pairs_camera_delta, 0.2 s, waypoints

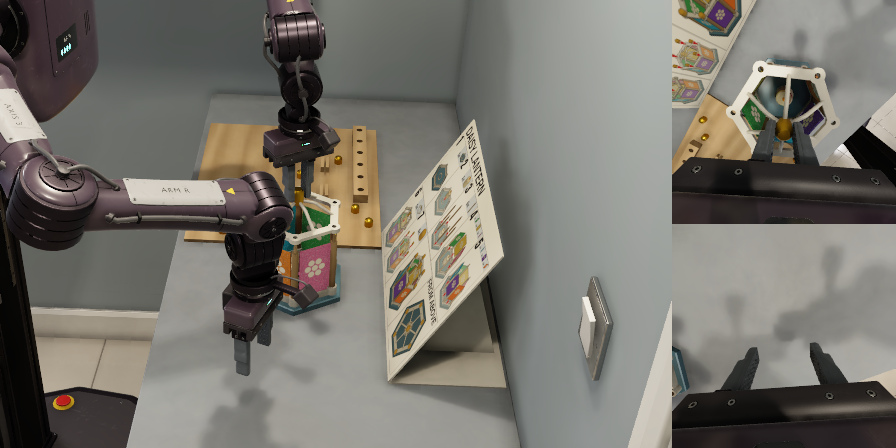R -125 195 1525, -5 82 57, -37 51 -77, 64. L -66 -55 1713, -4 82 56, -86 26 -44, 21. Base. Camera 1123, 4 -82 -57

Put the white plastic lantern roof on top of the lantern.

R: position x=+0 y=+0 z=+0 rotation rx=-0.1 ry=+0.0 rz=+0.0 | L: position x=+0 y=+8 z=+5 rotation rx=-0.1 ry=-0.7 rz=-0.2 grip=-21 | base forward=+0 left=+0 turn_left=+0.0
